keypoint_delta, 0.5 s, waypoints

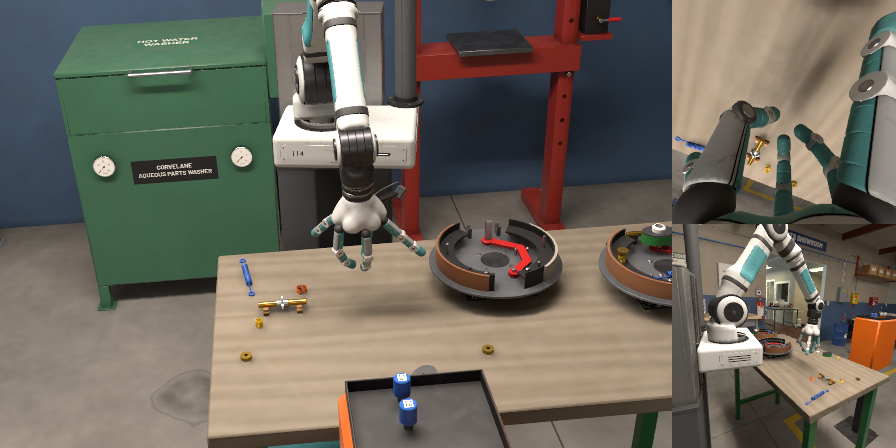R 15 893 1485, 2 99 10, -37 10 -92, 27, tips 0 -21 147, 113 -37 129, 13 17 147, -13 17 146, -112 -36 129. Base. Camera 1006, -2 48 88, 100 4 0

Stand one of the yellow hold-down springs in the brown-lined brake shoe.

R404502475458503492523498480t500499499i500500499m500499500r500499501l500500500
